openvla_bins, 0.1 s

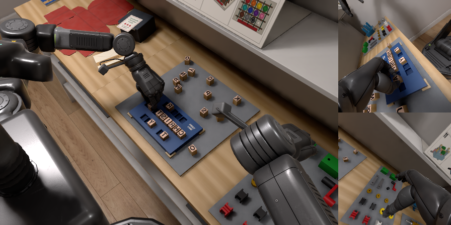R 227 99 626, 11 60 79, 77 -55 32, 96, tips 15 -12 123, 21 106 124, 4 106 125, -13 107 122, -28 104 102. L -61 -29 1017, 11 61 79, -65 -55 52, 4, tips 16 -34 124, 16 -60 125, 7 -45 63, -10 -43 56, -22 -41 51. Base. Camera 1612, -11 -60 -79

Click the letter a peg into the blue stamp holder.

128 128 128 128 128 128 255 128 128 128 128 128 128 128 128 128 128 128 128 128 128 128 128 129 130 128 128 128 0 128 128 128 128 128 128 128 128 128 128 128 128 128 128 128 128 128 128
